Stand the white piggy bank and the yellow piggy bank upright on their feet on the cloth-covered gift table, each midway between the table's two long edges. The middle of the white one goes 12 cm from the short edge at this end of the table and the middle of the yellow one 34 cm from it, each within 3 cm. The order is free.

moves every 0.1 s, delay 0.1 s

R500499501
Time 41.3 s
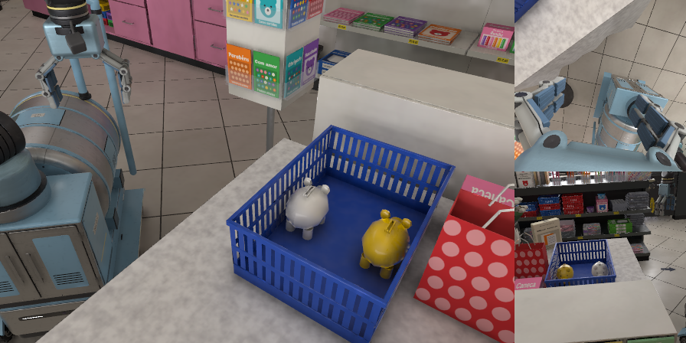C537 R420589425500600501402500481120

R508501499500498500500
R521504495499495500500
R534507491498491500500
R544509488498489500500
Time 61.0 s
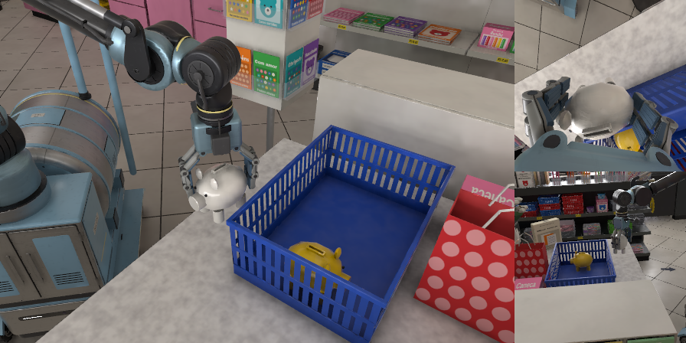C537 R483625404500600500595500531109

R500534501500492501500
R500541501
R500535501
R499524501
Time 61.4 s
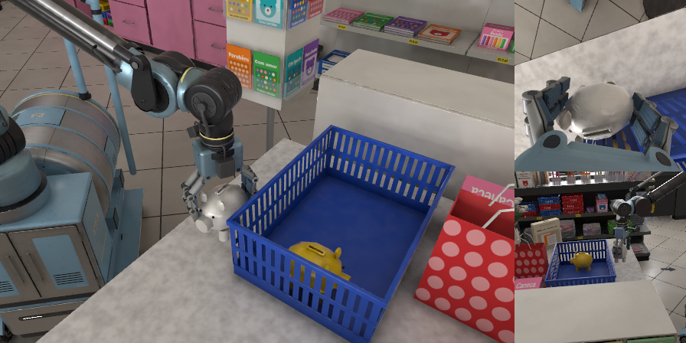C537 R483640404500600500590500543109

R499514501
R500508501
hold
hold
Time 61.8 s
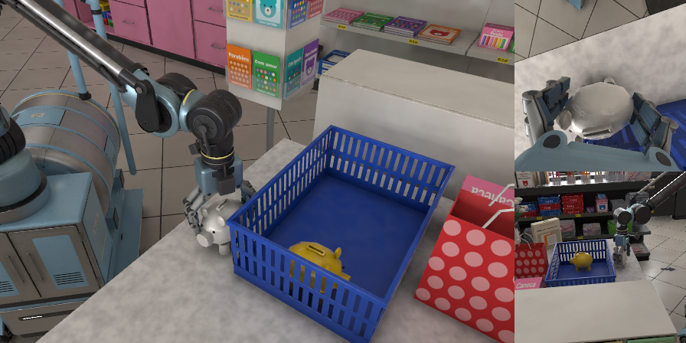C537 R483648404499600500590500543109

R500499501500499499500
hold
hold
R500500501500500500511
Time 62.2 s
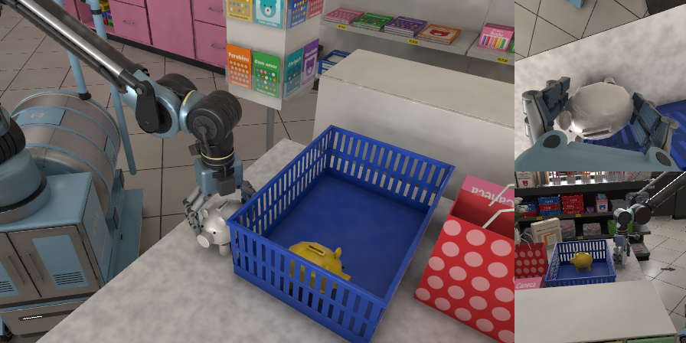C537 R483648404500600500590500544109

hold
hold
hold
R500497501
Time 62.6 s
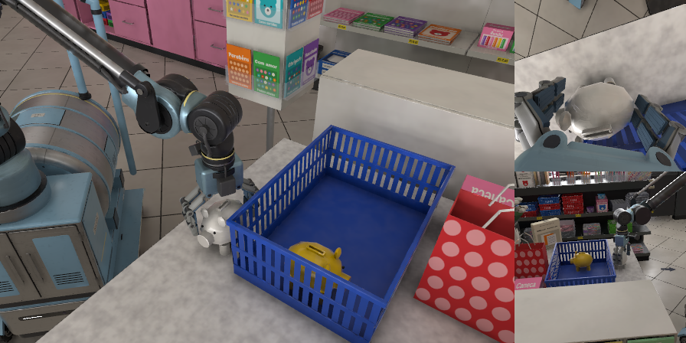C537 R483649404500600500590500544120

R500486501
R500472501
R500459501
R500452501
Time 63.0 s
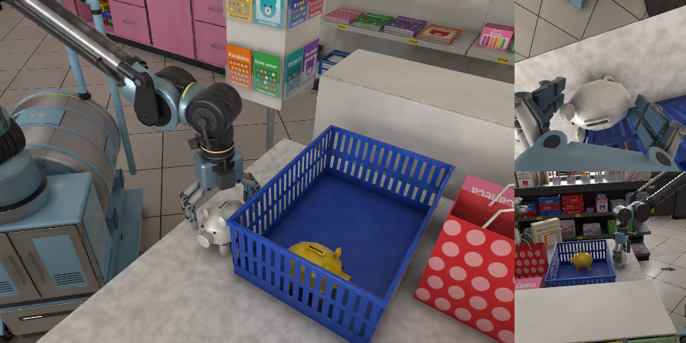C537 R483643404500600500590500544120

R500449501
R500450501
R500459501
R499470501
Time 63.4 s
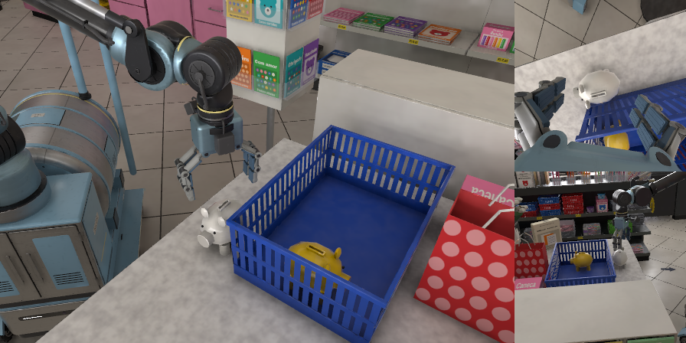C537 R484622404500600500590500544120

R500484501
R500494501
hold
hold
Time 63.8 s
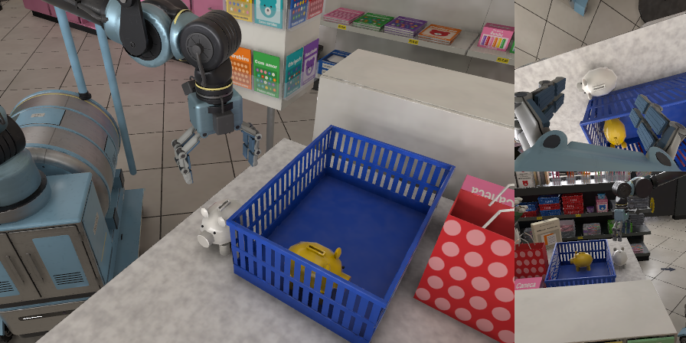C537 R483614404500600500590500544120

hold
hold
hold
hold
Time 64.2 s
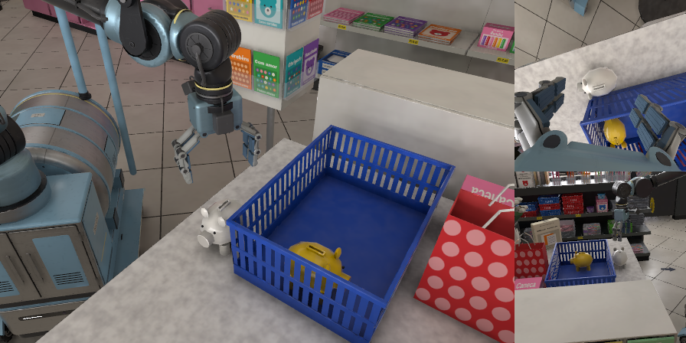C537 R483614404500600500590500544120

hold
hold
hold
hold
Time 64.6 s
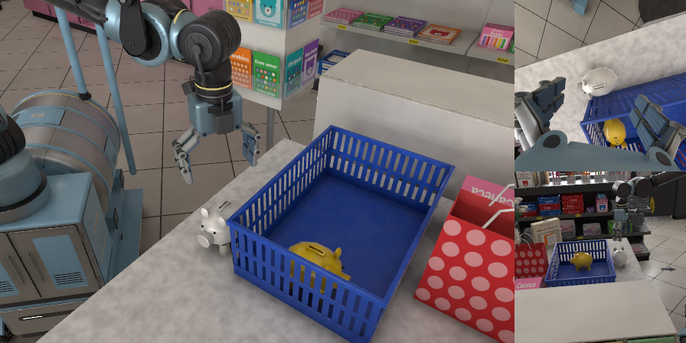C537 R483614404500600500590500544120

done
